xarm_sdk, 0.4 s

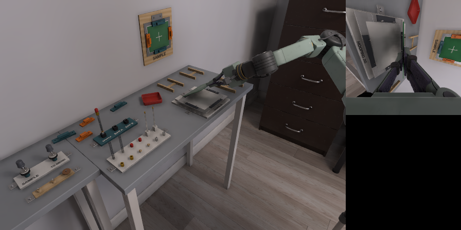R 757 103 116, 82 5 -57, 57 4 82, 1. Base. Camera 255 823 567, 59 -56 -58, -71 -71 -3
arm.set_servo_cartesian([756.6, 102.9, 116.2, 125.0, -0.1, 93.7])
arm.set_gripper_position(6)
base.move(0.0, 0.0, 0.0)

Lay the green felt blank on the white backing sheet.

arm.set_servo_cartesian([755.5, 103.9, 105.0, 125.0, -0.1, 93.2])
arm.set_gripper_position(0)
base.move(-0.2, 0.2, 0.0)
